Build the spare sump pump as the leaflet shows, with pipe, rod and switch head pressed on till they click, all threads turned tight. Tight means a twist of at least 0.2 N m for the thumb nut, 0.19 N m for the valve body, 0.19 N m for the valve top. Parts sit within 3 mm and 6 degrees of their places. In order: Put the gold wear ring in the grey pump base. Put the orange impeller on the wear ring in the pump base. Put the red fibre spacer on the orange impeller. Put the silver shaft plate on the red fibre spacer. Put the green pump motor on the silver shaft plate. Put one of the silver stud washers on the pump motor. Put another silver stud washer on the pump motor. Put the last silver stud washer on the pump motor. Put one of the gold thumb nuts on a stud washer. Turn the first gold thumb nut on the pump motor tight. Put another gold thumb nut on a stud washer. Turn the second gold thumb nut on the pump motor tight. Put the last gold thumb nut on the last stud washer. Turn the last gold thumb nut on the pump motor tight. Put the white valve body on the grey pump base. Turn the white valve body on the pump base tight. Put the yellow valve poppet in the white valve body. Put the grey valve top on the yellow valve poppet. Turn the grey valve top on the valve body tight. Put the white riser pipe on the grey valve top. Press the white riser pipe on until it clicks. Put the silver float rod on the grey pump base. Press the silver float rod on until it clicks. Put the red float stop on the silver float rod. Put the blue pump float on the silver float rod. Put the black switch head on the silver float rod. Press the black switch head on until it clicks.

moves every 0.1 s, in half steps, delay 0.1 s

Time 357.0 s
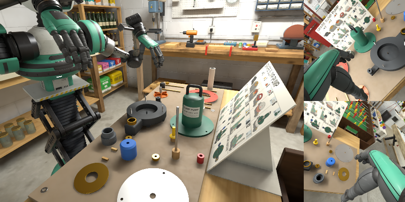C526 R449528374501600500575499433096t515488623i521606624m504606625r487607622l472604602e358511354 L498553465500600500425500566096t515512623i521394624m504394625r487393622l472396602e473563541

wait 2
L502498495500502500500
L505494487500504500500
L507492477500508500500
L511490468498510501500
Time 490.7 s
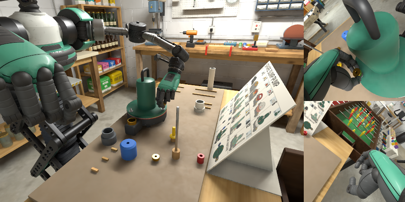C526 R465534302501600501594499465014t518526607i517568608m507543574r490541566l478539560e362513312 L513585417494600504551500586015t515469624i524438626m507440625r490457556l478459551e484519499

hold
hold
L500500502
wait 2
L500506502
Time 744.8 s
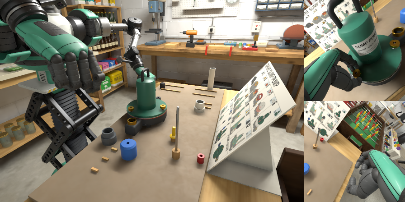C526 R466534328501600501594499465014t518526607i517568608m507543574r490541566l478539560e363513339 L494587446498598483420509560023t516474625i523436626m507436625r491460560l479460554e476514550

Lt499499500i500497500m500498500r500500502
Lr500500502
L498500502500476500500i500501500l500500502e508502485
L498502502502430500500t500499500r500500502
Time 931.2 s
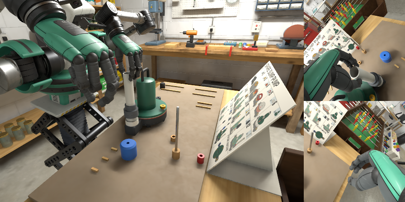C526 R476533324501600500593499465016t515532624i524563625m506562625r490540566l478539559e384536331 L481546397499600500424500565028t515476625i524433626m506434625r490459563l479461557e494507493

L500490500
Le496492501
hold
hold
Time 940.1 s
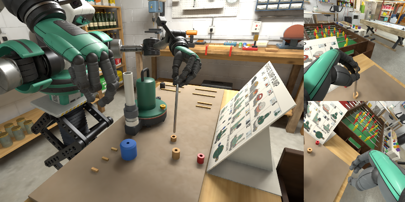C526 R476533324501600500594499465016t515532624i524563625m506562625r490540566l478539559e384535331 L521542377458569441431518570000t514461624i524444625m506446626r490457556l478458551e503539503

L497482600504516499500e498506575
L495488600504518499500e495512570
L495488598504520499500e490512568
L493492598504520499500e488510565
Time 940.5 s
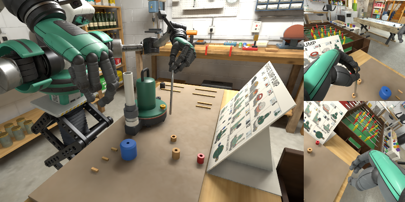C526 R476533324501600500593499465016t515532624i524563625m506562625r490540566l478539559e384536331 L520539399453572448440517578000t514461624i524444625m506446626r490457556l478458551e501541519

L491494599504520497500
L489494599504522497500t503484494
L487496599504524499500
L487500599504524499500
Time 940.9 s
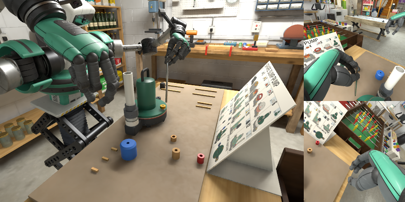C526 R476533324501600500594499465016t515532624i524563625m506562625r490540566l478539559e384536331 L517538421448574457453517586000t515461624i524444625m506446626r490457556l478458551e497543532

L487504597504524497500
L485508597506526497500e475500548
L484516596506526497500e473500547
L486522589504526497500e474502542
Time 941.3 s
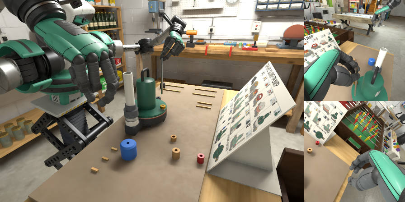C526 R476533324501600500594499465016t515532624i524563625m506562625r490540566l478539559e384535331 L513539442443576469469515594000t515461624i524444625m506447626r490457556l478458551e491544544

L487532571504522497500
L492536552504518497500
L495532531502512500500
L496524513500506500500
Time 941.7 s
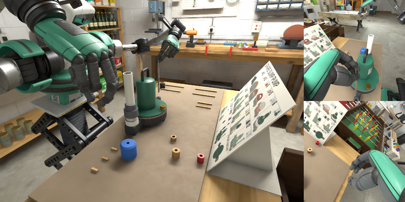C526 R476533324501600500593499465016t515532624i524563625m506562625r490540566l478539559e384536331 L510546456441578479483514598000t515460624i524444625m506447626r490457556l478458551e487545550

L499512504
L500504500
hold
hold
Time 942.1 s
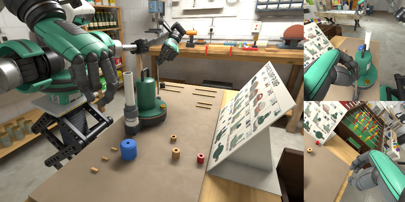C526 R476533324501600500593499465016t515532624i524563625m506562625r490540566l478539559e384536331 L510549457441578480485514598000t515460624i524444625m506446626r490457556l478458551e487546550

L500504498
L499510496
L497512496
L497510496i498508497m500509495
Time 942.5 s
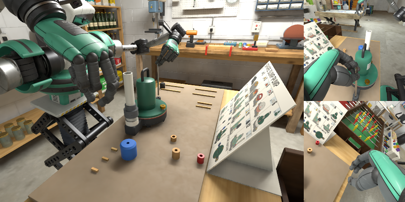C526 R476533324501600500593499465016t515532624i524563625m506562625r490540566l478539559e384536331 L510550457441578480485514598000t515460624i524444625m506446626r490457556l478458551e486546550

L500506498
hold
hold
hold
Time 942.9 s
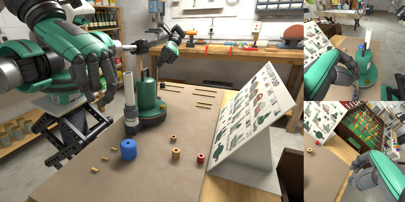C526 R476533324501600500593499465016t515532624i524563625m506562625r490540566l478539559e384536331 L510552456441578480485514598000t515461625i523444625m507446626r490457556l478458551e486546550

L500498502500500498500
L501498504497498494500
L501498506497496494500
L501500506497498494500
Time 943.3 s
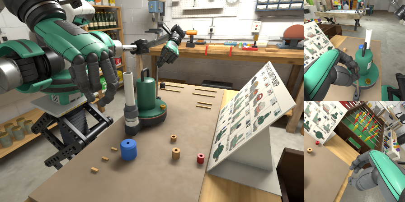C526 R476533324501600500593499465016t515532624i524563625m506562625r490540566l478539559e384536331 L510552457443579478484515598000t515461625i523444625m507446626r490457556l478458551e485546551

hold
hold
hold
L500500498
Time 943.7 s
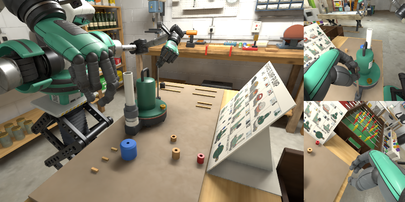C526 R476533324501600500593499465016t515532624i524563625m506562625r490540566l478539559e384536331 L511552457445580477484516597000t515461625i523444625m507446626r490457556l478458551e485546552

L500504498
L500508500
L500510500
L500510500
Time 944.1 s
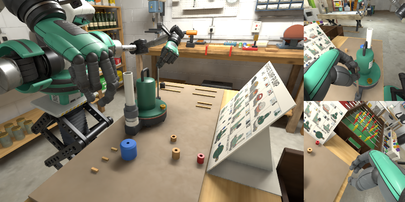C526 R476533324501600500593499465016t515532624i524563625m506562625r490540566l478539559e384536331 L511553457445580477484516597000t515461625i523444625m507446626r490457556l478458551e485546552

L498510500
hold
hold
hold
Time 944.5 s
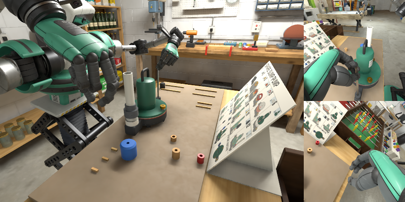C526 R476533324501600500593499465016t515532624i524563625m506562625r490540566l478539559e384536331 L511555457445580477484516597000t515461625i523444625m507446626r490457556l478458551e484547552

hold
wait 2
L500506500
L500514500
L500516500i499507498m498510495
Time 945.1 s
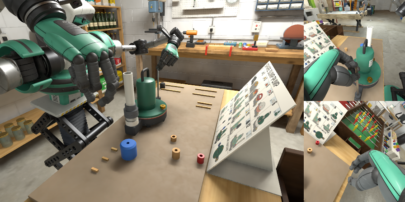C526 R476533324501600500593499465016t515532624i524563625m506562625r490540566l478539559e384536331 L511556457445580478484516597000t515461625i523444625m507446626r490457556l478458551e484547553

L500514500t502488496i499505498m498508496
L500510500t501496499i500502500m500503499
Lt500501500i500499500m501499500
Lt500501500i500499500m501498500
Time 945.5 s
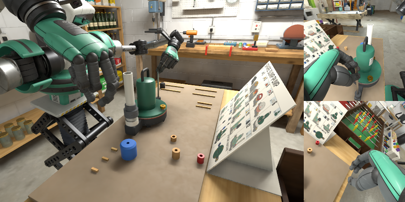C526 R476533324501600500593499465016t515532624i524563625m506562625r490540566l478539559e384536331 L511558457445580477484517597002t516462625i524443626m507446626r490457556l478458551e484548553

Lt499502500i499498500m500497500
Lt500502500i499498500m500497500
Lt500506500i500495500m500493500r500501501l500501501
Lt500507499i500493499m500492499r500501502l500500503
Li501496499m499494499r500501505l501502505
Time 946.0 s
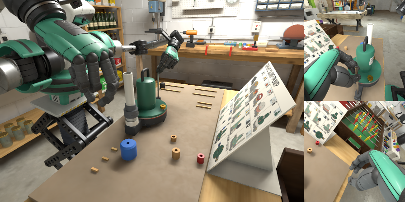C526 R476533324501600500593499465016t515532624i524563625m506562625r490540566l478539559e384536331 L511559457445580477484516597011t516466625i523439626m507440626r490458556l478459552e484548553

Li500499500r500501504l500501503
L498498500500498498500t500502500i500499500m499498500r500501507l501503504
L498498500503498493500t500507500i500494500m500493500
L498496500506498485500r500501505l501501503
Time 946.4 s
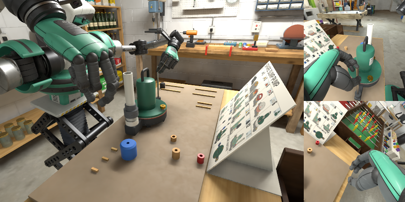C526 R476533324501600500593499465016t515532624i524563625m506562625r490540566l478539559e384536331 L511559457446581477484516597020t515470624i523436625m506435625r490459563l478461557e484547553

L496494499512498472500
L491492497516498461500
L491492495519496455500l500499501
L491494495519496451500
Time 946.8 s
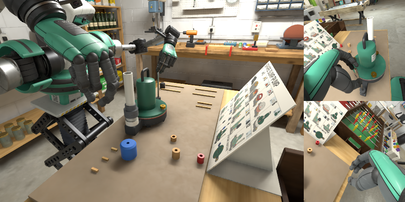C526 R476533324501600500593499465016t515532624i524563625m506562625r490540566l478539559e384536331 L510558457466593486485510598032t515476624i524430625m507429625r490460566l479461559e483544554

L489502494515496451500
L491514493507494456500
L493538495491496471500
L495556493475498486500
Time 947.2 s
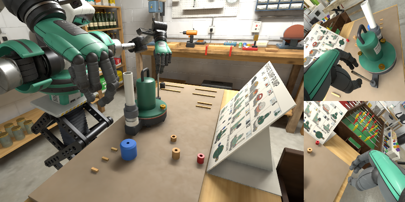C526 R476533324501600500593499465016t515532624i524563625m506562625r490540566l478539559e384536331 L510560455499600494483506598032t515477624i524430625m507429625r490460566l479461559e480543558

L495558495471500494500
L497552496473500496500
L499540496484500499500
L500526498492500499500
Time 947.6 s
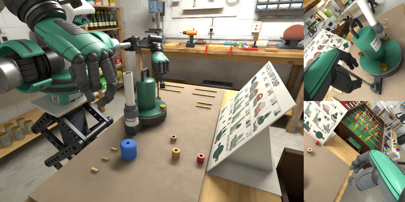C526 R476533324501600500594499465016t515532624i524563625m506562625r490540566l478539559e384536331 L510572454505597475484525595032t515477624i524430625m507429625r490460566l479461559e471542565

L500524500
L498530500
L500536500
L500540502t499498500
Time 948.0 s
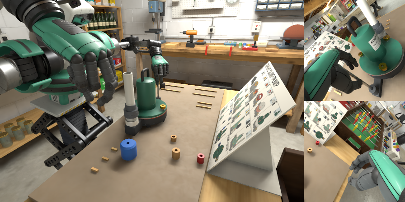C526 R475533324501600500593499464016t515532624i524563625m506562625r490540566l478539559e384535331 L509574453506596473484527595034t516479624i524430625m507429625r490460566l479461559e471542565

L501532506t498496500
Lt497495500
hold
Lt497495500
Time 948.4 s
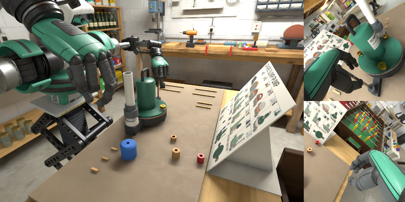C526 R475534324501600500593499464016t515532624i524563625m506562625r490540566l478539559e384536331 L509575453506597475484525595034t517479625i524430625m507429625r490460566l479461559e471542564

hold
L499522504t496495499
L501510504t496495499
L501488504496500501500t496495499
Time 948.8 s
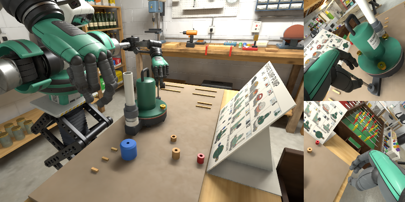C526 R476534324501600500593499465016t515532624i524563625m506562625r490540566l478539559e384536331 L509575453505597476484524596033t516478625i524430625m507429625r490460566l479461559e472542564

L501466506500500500500t496495499
L503446508510500500500t497495499
L503440506521500503500t500497499i500502500m500503500e538498468
L503446504525500504500t502501500i500504500m500505500e543496463
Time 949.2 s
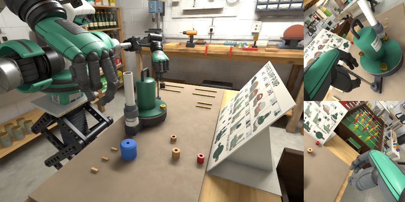C526 R476533325501600500594499465016t515532624i524563625m506562625r490540566l478539559e384535331 L510565455503599485483515597028t512473624i524430625m507430625r490460566l479461559e476542561

L503452504525500504500i500504500
L501466506521500503500t502501500i500502500m500501500
L501476504512500502500t501497500m499500500r500500499l500500499
L500490502506500501500t501499500i500501500m500502500r499500500l500501500
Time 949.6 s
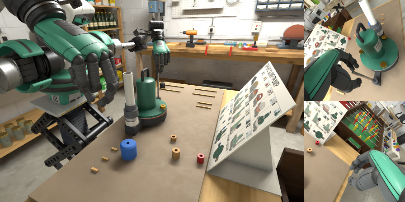C526 R476533324501600500593499465016t515532624i524563625m506562625r490540566l478539559e384535331 L510557456500600499483501599025t515474624i524434625m506433625r490460566l479461559e483541554

Li500499500m499500500
L500500500t500499500i500501500m500502500r500499499l500500499
Li500502500m500502500r500499500l500499500
Lt500496500i500504500m500505500
Li500504500m500505500r500500501
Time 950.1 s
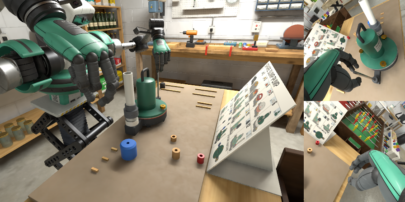C526 R476533324501600500593499465016t515532624i524563625m506562625r490540566l478539559e384535331 L510557456500600500483500599020t515472624i524436625m506437625r490459566l478461559e484541554

Lt500496500i500504500m500505500
Lt500497500i500505500m500505500
Lt500497500i500505500m500505500
Lt500497500i500505500m500505500
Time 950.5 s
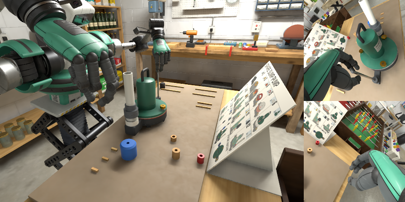C526 R476533324501600500593499465016t515532624i524563625m506562625r490540566l478539559e384535331 L510557456500600500483500599010t515468624i524441625m506443625r490460566l478460559e484541554

Lt500497500i500505500m500505500
Lt500497500i500505500m500505500
Lt500496500i500505500
Lt500496500i500504500
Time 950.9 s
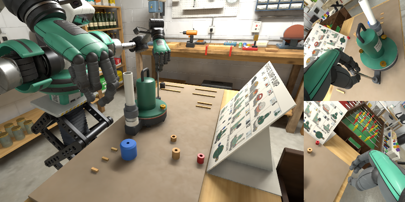C526 R476533324501600500593499465016t515532624i524563625m506562625r490540566l478539559e384535331 L510557456500600500483500599002t515465624i524447626m506449625r490460566l478460559e484541554

Lt500498499i499501499m500501499r500500499
Lr500500498l501500499
Lr500500497l501500498
Lt500497500i500503500m500501500
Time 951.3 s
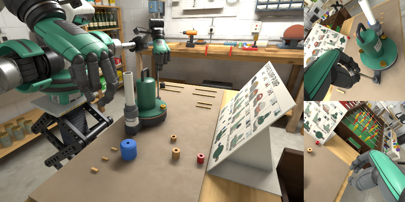C526 R476533324501600500593499465016t515532624i524563625m506562625r490540566l478539559e384535331 L510557456500600500483500599001t515464624i523447625m506450625r490460565l479460558e484541554

L500496500i500503500r500500498l500500498
L500492500
L500490500m500501500
L500490500t501496499i499503499m500502500
